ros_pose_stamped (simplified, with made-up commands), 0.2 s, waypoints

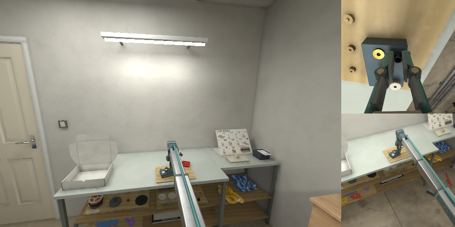R 1041 -170 70, 0 0 -100, -99 -14 0, 13. Base. Camera 44 143 765, 94 -29 -18, -29 -96 0
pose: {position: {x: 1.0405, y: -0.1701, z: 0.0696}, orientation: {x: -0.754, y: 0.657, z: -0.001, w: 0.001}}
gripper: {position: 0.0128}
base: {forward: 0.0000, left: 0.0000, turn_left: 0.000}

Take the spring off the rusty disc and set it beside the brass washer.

pose: {position: {x: 1.0405, y: -0.1701, z: 0.0646}, orientation: {x: -0.754, y: 0.657, z: -0.001, w: 0.001}}
gripper: {position: 0.0081}
base: {forward: 0.0000, left: 0.0003, turn_left: 0.000}
